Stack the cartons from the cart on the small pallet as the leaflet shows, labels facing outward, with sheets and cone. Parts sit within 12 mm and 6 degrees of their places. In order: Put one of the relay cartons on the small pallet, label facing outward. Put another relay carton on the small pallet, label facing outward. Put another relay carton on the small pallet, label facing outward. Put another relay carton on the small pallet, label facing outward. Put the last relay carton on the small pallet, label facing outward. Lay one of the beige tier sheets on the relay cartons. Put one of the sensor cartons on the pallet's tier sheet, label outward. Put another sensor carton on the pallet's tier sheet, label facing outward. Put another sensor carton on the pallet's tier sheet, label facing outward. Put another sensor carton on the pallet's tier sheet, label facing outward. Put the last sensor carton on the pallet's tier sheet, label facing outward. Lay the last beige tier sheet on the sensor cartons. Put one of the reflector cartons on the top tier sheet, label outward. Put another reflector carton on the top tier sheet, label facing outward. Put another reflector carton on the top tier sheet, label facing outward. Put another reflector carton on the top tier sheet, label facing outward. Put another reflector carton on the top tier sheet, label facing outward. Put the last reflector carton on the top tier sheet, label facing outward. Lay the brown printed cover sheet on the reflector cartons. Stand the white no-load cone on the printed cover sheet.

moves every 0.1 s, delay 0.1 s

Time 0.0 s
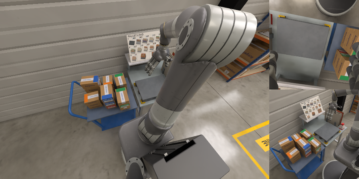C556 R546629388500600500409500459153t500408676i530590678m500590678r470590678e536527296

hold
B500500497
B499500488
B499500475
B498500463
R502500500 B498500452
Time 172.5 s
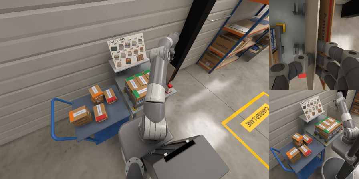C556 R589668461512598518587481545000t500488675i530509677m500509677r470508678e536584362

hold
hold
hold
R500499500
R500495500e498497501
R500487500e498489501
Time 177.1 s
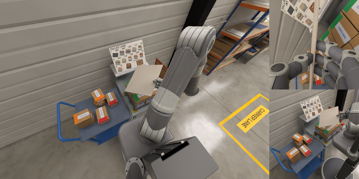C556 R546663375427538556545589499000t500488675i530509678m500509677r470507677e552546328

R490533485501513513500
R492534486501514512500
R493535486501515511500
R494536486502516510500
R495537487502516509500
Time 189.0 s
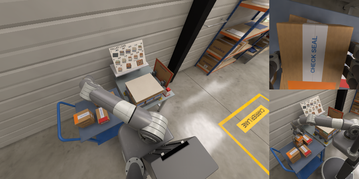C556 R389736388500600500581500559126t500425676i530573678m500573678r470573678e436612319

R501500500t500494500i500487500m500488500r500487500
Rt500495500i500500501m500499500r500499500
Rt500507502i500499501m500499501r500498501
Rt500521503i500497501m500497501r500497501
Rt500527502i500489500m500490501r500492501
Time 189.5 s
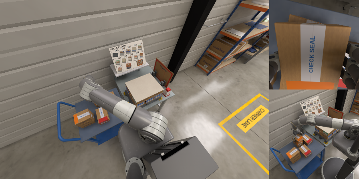C556 R389736387499600500581500559116t500424676i530564679m500563678r470563678e436612319

Rt500522501i500488500m500488500r500490500
Rt500523500i500483500m500483500r500485500
R500498500
R500495500
R500492500
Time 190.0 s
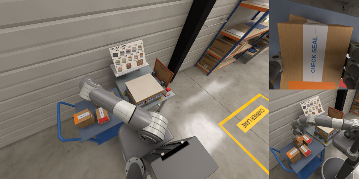C556 R389735387500600500581500559109t500431677i530563679m500563678r470563678e436612319

R500490500
R500488500
R500487500
R500490500
R500494500
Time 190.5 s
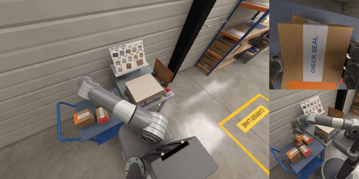C556 R389730387500600500581500559109t500431677i530563679m500563678r470563678e436608318

hold
hold
hold
R505495501500497500500e499497499
R512491503500492500500
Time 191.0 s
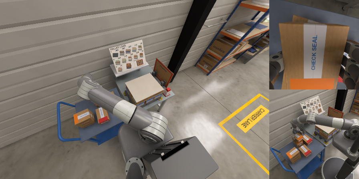C556 R389729387500600500580500560109t500431677i530562679m500562678r470563678e436607318

R521483506500486500500
R532476509500480499500
R542469511500473499500
R550465513500467500500
R553461514501465500500
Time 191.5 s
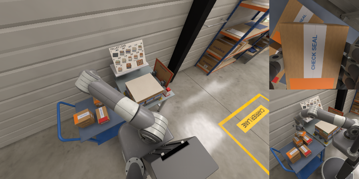C556 R406717392500600501552499585109t500431677i530562679m500562678r470563678e441592320

R555462514501465499500
R554466514500465499500
R554472515500465499500
R554480515500465499500
R555487515500465500500
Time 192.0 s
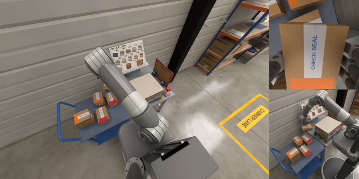C556 R435700400498600503486497599109t500431677i530562679m500562678r470563678e461567328

R554493515500465500500
R554497515500465500500
R554499515500465500500
R554500514500465500500
R554499515500465501500e542497517
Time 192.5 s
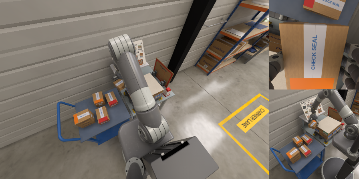C556 R465698408496600502427496568109t500431677i530562679m500562678r470563678e484559339

R554499514499465501500
R554499514500465501500
R553499515500465501500
R553499515500466501500
R552499514500466501500
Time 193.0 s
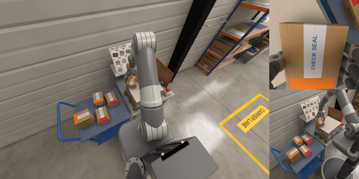C556 R494698416494600498400494507109t500431677i530562679m500562678r470563678e508559347

R548500512500469500500
R541501511500474500500
R529508509499481500500
R519513506500487500500
R509513502500493500500
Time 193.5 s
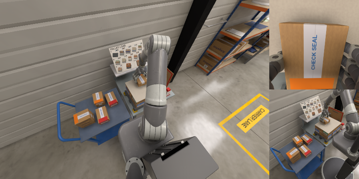C556 R516701421495600495409493459109t500431677i530562679m500562678r470563678e526564352

R503508500
hold
R499503500
hold
hold
R500504500499499501500t500512501i500493500m500493500r500494500
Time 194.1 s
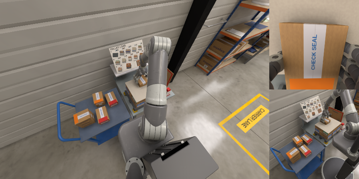C556 R517703422495600496411494455109t500430676i530562679m500562678r470562678e528566354

Rt500501500i500500501m500500501r500500501
R500503500499500500500t500499500i500501500m500501500r500502500
Rt500497500i500502500m500502500r500502500
Rt500497500i500503500m500503500r500503500
Rt500494500i500507500m500507500r500508500
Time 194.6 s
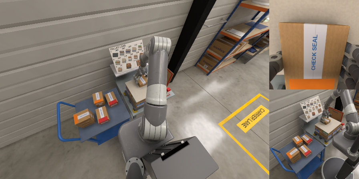C556 R517704422495600495411493454114t500428676i530565679m500565678r470565678e529567354

Rt500495500i500507500m500507500r500507500
Rt500498500
Rt500501500
Rt500502500
R500497499t500496500i500505500m500505500r500505500
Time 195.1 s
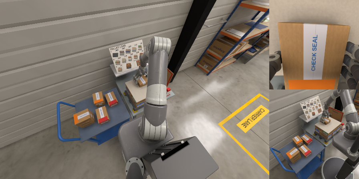C556 R517704422495600495411493454125t500424676i530572679m500572678r470572678e529567354

R500492499i500505499
R499483500
R499473500
R494470496500499500500i500501500
R486473491500496500500
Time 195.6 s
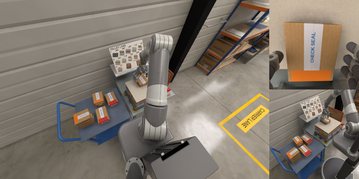C556 R517695422495600495411493454134t500420676i530577678m500577679r470577678e529563351

R475481484500492500500
R463490477500489499500
R454497469500487499500e477485487
R446499465500485500500e474486487
R443500463500483500500e475488487
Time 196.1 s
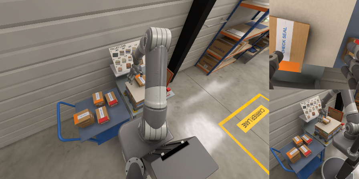C556 R498688409496600495421494438134t500420676i530578678m500577679r470577678e521553343

R443500463500483499500
R444500463500483499500
R443500463501483500500
R443503463501484500500
R443506462500484500500
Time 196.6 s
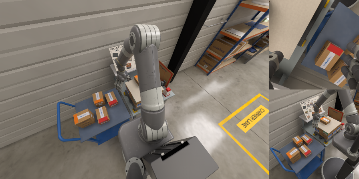C556 R467688389499600496445496416134t500420676i530578678m500577679r470577678e507548336

R443510462500483500500
R443513463500483501500
R443515463501483501500
R443515463501483500500
R443515463501484500500
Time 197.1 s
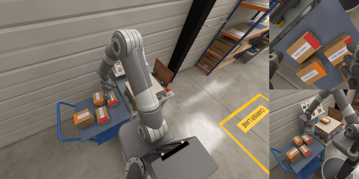C556 R435695369500600497475497403134t500420676i530578678m500577679r470577678e491551334

R443516463501484501500
R443516462501483501500
R443515462501483501500e460520489
R443515463501483501500e461522487
R444516463501483501500e462526487
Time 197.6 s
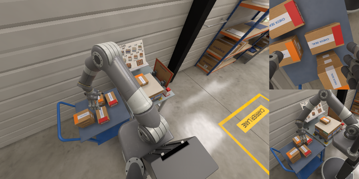C556 R404704348501600498507498400134t500420676i530578678m500577679r470577678e470561330

R444516463501483501500e463528486
R444515463501484501500e464530484
R446515464501485501500e466531482
R452516468500486501500e470532483
R462514475500488501500
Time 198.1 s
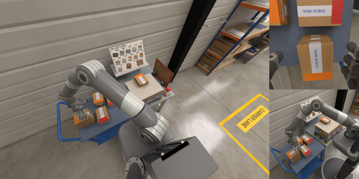C556 R373712328501600500537499407134t500420676i530578678m500577679r470577678e449577322

R473512483501491502500
R484509489501495502500
R493506496
R498503500
hold
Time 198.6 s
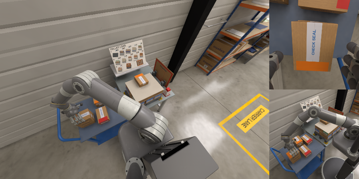C556 R362718321500600501547500412134t500420676i530578678m500577679r470577678e440588317

hold
hold
R501504501
R501510501
R501519500
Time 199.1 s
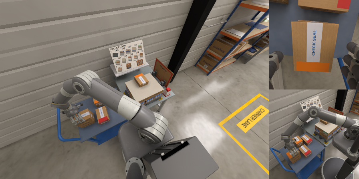C556 R362719322500600501547500412134t500420676i530578678m500577679r470577678e440589317

R500527500
R500530500
R500528500
R500519499
R501511499t500505500i500496500m500497500r500496500
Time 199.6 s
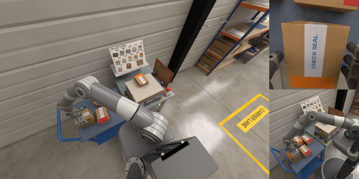C556 R363733322500600500547500412134t500420676i530578678m500577679r470577678e437599317

R500505500t500513500i500488500m500489500r500488500
Ri500488500r500488500
Rt500509500i500488500m500489500r500488500
Rt500501500i500488500m500489499r500488500
Rt500495500i500499500m500501500r500499500
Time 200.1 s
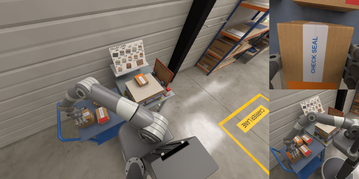C556 R363736321500600501547500412113t500430676i530565678m500566678r470565678e437601317

Rt500505502i500498501m500500501r500498501
Rt500518503i500496501m500497501r500496501
Rt500526502i500491501m500489501r500491501
Rt500522501i500489500r500489500
R501499499t500523500i500484500m500485500r500484500
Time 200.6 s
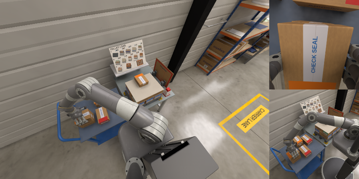C556 R362735322500600500547500412110t500432677i530565678m500565679r470565678e437601317

R500497500m500484500
R500495500m500485500
R500492500
R500490500
R500488501
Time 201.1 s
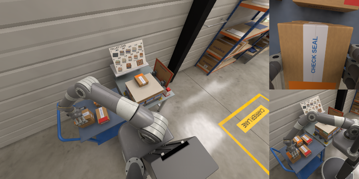C556 R363734321500600500547500412109t500432677i530564678m500564679r470564678e437600317

R500487500
R500490500
R500494500
hold
hold
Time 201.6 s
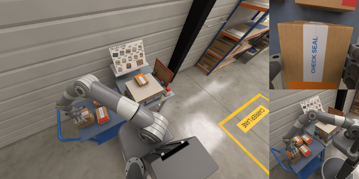C556 R363729322500600501547501412109t500432677i530564678m500564679r470564678e438596317

hold
R506497503500502500500
R513495508500504500500
R523491516500508500500
R533488523500512500500
R544484531499516500500
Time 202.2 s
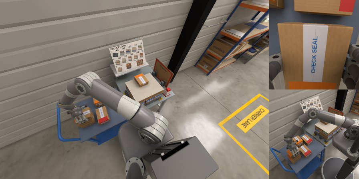C556 R368728325500600501541501409109t500432677i530564678m500564679r470564678e441591320

R552482536499519500500
R556481539500521499500
R556481538500521499500
R555482538500521499500
R555482538499520499500
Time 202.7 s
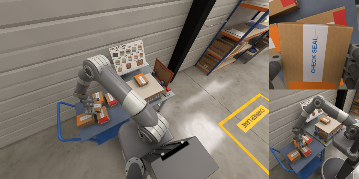C556 R395718344500600501506501400109t500432677i530564678m500564679r470564678e457573329

R556481538499520500500
R556481538500521500500
R555482538500521499500
R555482538500520499500
R555482539500520499500e532484505
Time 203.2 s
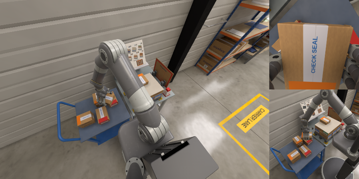C556 R426709365500600500467500406109t500432677i530564678m500564679r470564678e477560336

R556482538500521499500e531486504
R555485537499521499500e530490505
R555488538500520500500
R555492539500520500500
R555495537500520499500
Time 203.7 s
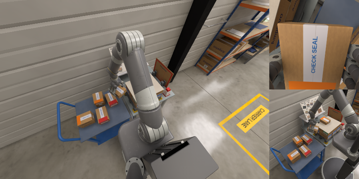C556 R456701386500600500433500426109t500432677i530564678m500564679r470564678e495554339

R549498533500519499500
R542501530500516500500
R532507522500512500500
R522512515501508499500
R510512507501504499500
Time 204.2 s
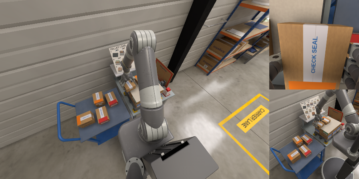C556 R481701403500600499413499451109t500432677i530564678m500564679r470564678e507556345

R502509502
hold
hold
hold
hold
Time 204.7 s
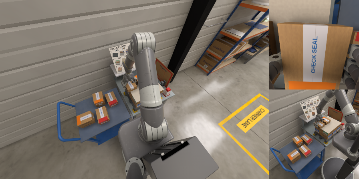C556 R484705405500600500411500454109t500432677i530564678m500564679r470564678e507559347

hold
R500500499t500516500i500489500m500489500r500489500
Rt500505500i500496500m500496500r500496500
R500500500t500499500i500501500m500501500r500501500
Rt500499500i500502500m500502500r500502500
Rt500498500i500503500m500503500r500503500
Rt500497500i500504500m500504500r500504500
Rt500495500i500507500m500507500r500507500
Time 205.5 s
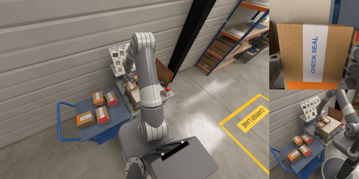C556 R484705405500600500411500454115t500429676i530566678m500566678r470566678e507559347

Rt500495500i500505500m500505500r500505500
Rt500498500
hold
Rt500501500
R500498500501500499500
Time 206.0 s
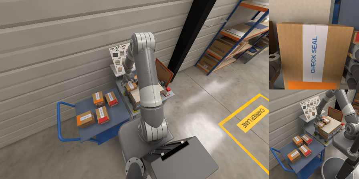C556 R484705405501600500411500454124t500425676i530572678m500572679r470572678e507559347

R500496500502500497500
R499493499504500493500
R499491499505500489500
R498489499506500487500
R499489500506500487500
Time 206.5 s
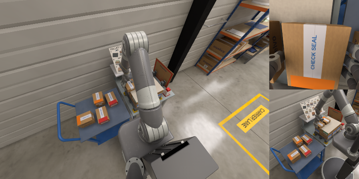C556 R484702405512599506412514455124t500425676i530572678m500572678r470572678e499557343

R501491501505500490500
R503494502504500493500
R507497504
R510499505
R512500506
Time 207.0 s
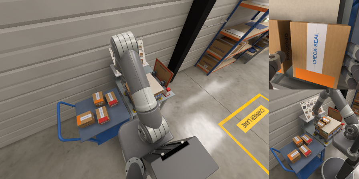C556 R486698406525596513415528456125t500425676i530573678m500573678r470573678e488556337

R511500505
R508500504m500499499
R506500503
R504500502
hold
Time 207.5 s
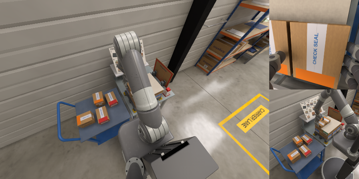C556 R490699408525596513415528456125t500425676i530573678m500573677r470573678e490556339

R499499500
R498499499i500499500m500499501
Rm500500501
hold
hold
R494496499t500495500i500505500m500505500r500505500
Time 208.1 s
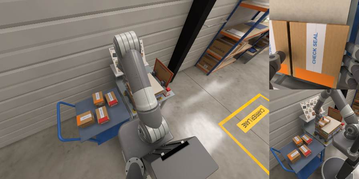C556 R490698408525596513415528456125t500425676i530572678m500573678r470573678e490556339

R487491497
R476488495499501501500
R465488493498501503500i500502500
R453492491498501504500
R445497488498501504500
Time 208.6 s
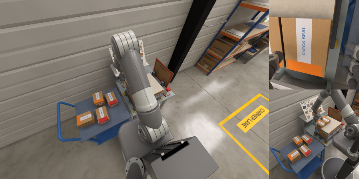C556 R480694406523597511414526456134t500420676i530577678m500577678r470577678e488554336

R441500487498502504500e478508495
R439502487498502504500
R439507487498501504500
R439512487498501505500
R439519487498501505500
